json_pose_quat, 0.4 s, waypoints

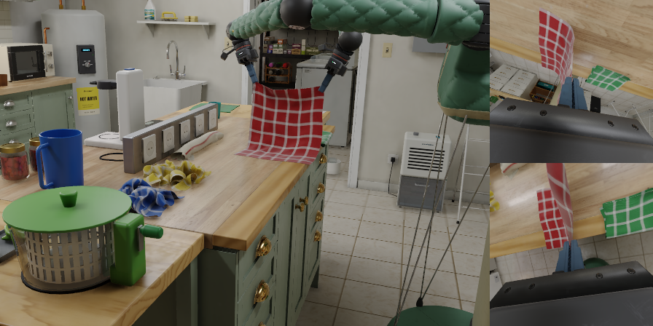R 592 -18 1157, 42 13 -90, 0 -99 -14, 2. L 867 -25 1175, -42 13 -90, 0 -99 -15, 2. Base. Camera 272 1827 1400, 31 -91 -28, -94 -33 2
{"right": {"position": [0.592, -0.018, 1.157], "rotation": [0.069, -0.974, 0.016, -0.214], "gripper": 0.002}, "left": {"position": [0.867, -0.025, 1.175], "rotation": [0.071, -0.974, -0.015, 0.217], "gripper": 0.002}, "base": [0.000, 0.000, 0.000]}

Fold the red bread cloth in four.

{"right": {"position": [0.592, -0.067, 1.122], "rotation": [0.085, -0.972, 0.023, -0.217], "gripper": 0.000}, "left": {"position": [0.866, -0.075, 1.139], "rotation": [0.084, -0.973, -0.016, 0.213], "gripper": 0.000}}
